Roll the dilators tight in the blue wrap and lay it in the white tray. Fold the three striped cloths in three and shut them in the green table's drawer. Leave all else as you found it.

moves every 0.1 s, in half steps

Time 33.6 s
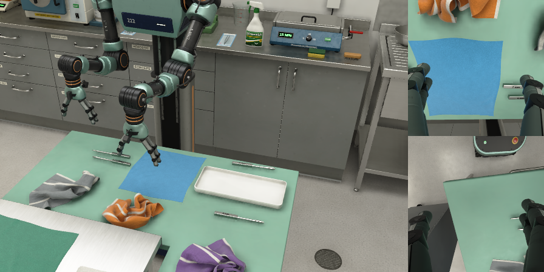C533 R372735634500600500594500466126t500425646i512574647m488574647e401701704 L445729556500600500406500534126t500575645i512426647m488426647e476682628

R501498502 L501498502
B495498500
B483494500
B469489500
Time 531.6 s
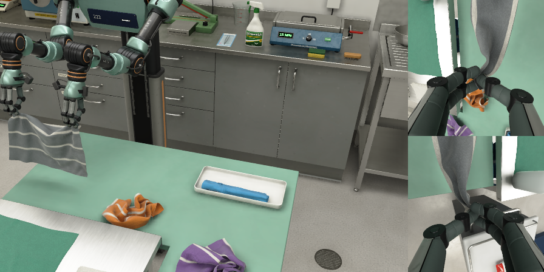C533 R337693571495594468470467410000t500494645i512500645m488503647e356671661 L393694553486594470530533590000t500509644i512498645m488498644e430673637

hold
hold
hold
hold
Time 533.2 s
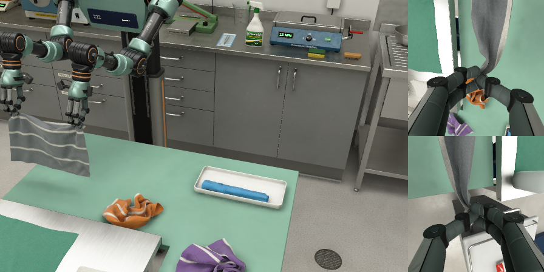C533 R337693571495594467470467410000t500494645i512500645m488503647e356671661 L397693552486594470530533590000t500509644i512498645m488498644e432674636

L508496499
L508496499
L509496501
L511496500
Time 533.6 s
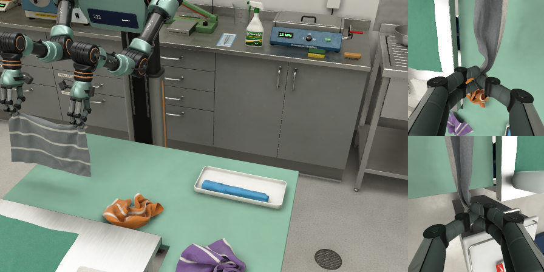C533 R337693571495594468470467410000t500494645i512500645m488503647e356671661 L399693551486594470530533590000t500509644i512498645m488498644e434674635

L511498500
L508496499
hold
hold
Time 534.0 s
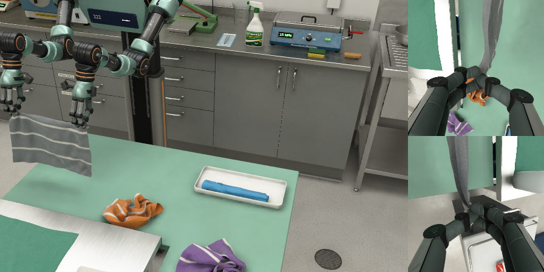C533 R337693571495594467470467410000t500494645i512500645m488503647e356671661 L401693551486594470530533590000t500509644i512498645m488498644e435674634

L501498504
hold
hold
hold
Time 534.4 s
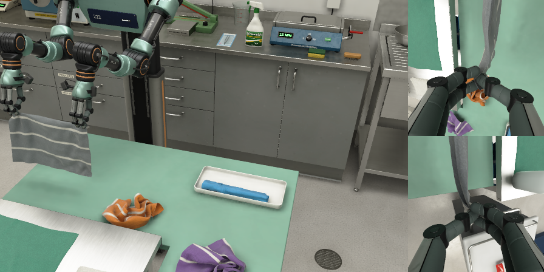C533 R337693571495594467470467410000t500494645i512500645m488503647e356671661 L401693551486594470530533590000t500509644i512498645m488498644e435674634

hold
hold
hold
hold
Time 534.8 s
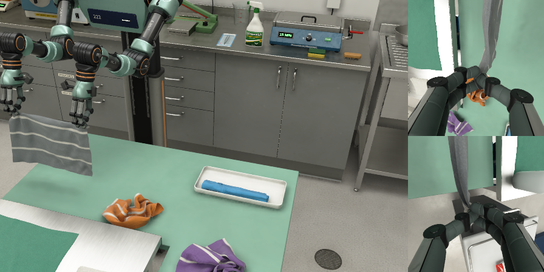C533 R337693571495594467470467410000t500494645i512500645m488503647e356671661 L401693551486594470530533590000t500509644i512498645m488498644e435674634

hold
hold
hold
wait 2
R500500511502500499500 L500500511504500499500
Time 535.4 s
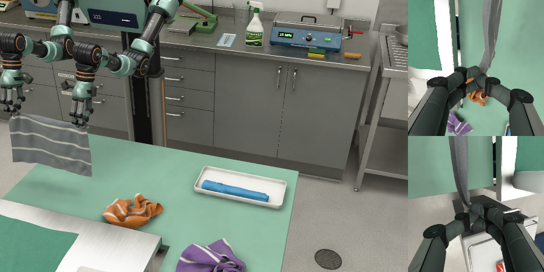C533 R337693571495594467470467410000t500494645i512500645m488503647e356671661 L401693551486594470530533590000t500509644i512498645m488498644e435674634

R498504522506500498500 L499504520506500498500
R496510536510500498500 L495510532509500497500
R495512544512500498500 L495514543513500495500
R495514549514500497500 L495514549513500495500
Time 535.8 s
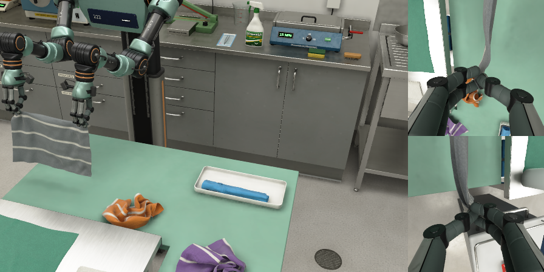C533 R336695577496596473470473409000t500494645i512501645m488503647e355673663 L400695556488596477530526592000t500509644i512498645m488498644e433675636

R495514549516500496500 L494514547513500495500
R496510540512500498500 L497512537511500496500
R497506527508500499500 L496508525507500497500
R501504515 L499504513504500499500
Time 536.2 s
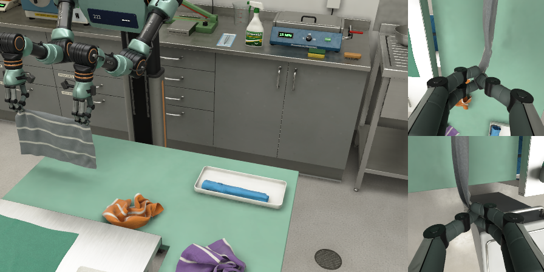C533 R335698585498598481469481407000t500494645i512501645m488503647e355676665 L399698564491598484531518593000t500509644i512498645m488498644e431676640

hold
hold
Rt500524485
hold
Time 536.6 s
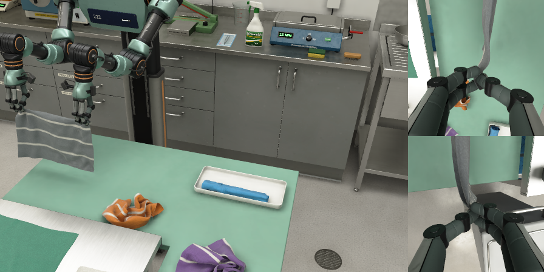C533 R336698586498598482469482406000t500494645i512501645m488503647e355676665 L399698565491598485531517593000t500509644i512498645m488498644e431677640

B497500500
B487501500
B474503501
B462505502
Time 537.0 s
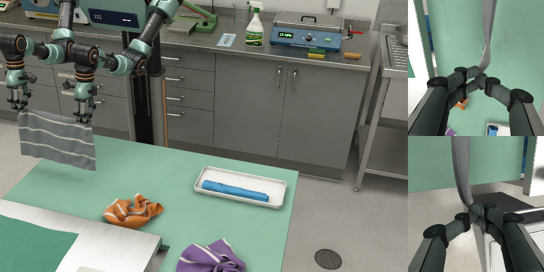C533 R337699589498598483469483406000t500494645i512501645m488503647e357676670 L400699568491599485531517594000t500509644i512498645m488498644e433677645

L507490514 B451506502
B443506502
B437507502
B436507502
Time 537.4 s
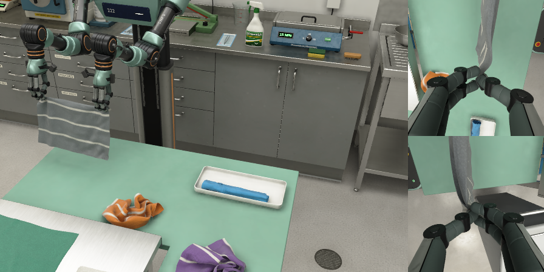C533 R347698608498598482470482406000t500494645i512501645m488503647e368676691 L411698588491598485530517594000t500509644i512498645m488498644e443677666

B437508502
B440507502
B445506502
B453505502
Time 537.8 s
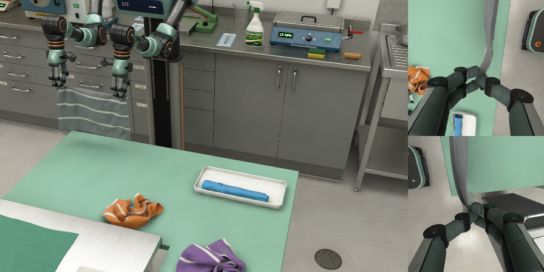C533 R359698632498598482470482406000t500494645i512501645m488503647e378676714 L423698612491598485530517594000t500509644i512498645m488498644e455676690

B464505501
B475503501
B487501500
hold
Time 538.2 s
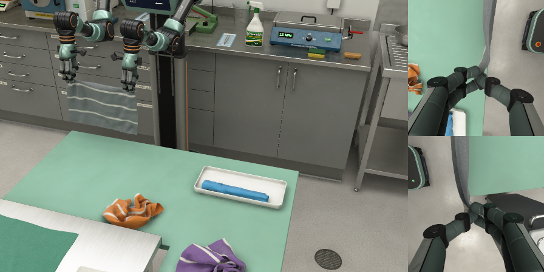C533 R366698645498598482471482406000t500494645i512501645m488503647e383676725 L430698626491598484530517594000t500509644i512498645m488498644e460676700

hold
hold
hold
hold
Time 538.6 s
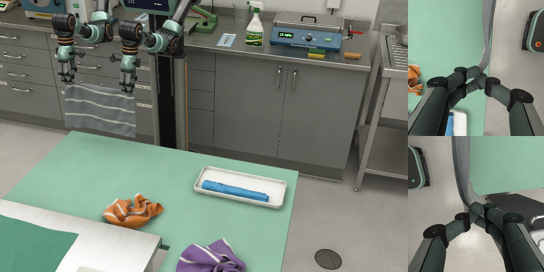C533 R365699644498598483471483406000t500494645i512501645m488503647e383676725 L429699624491598485530517594000t500509644i512498645m488498644e460676700

hold
hold
hold
hold
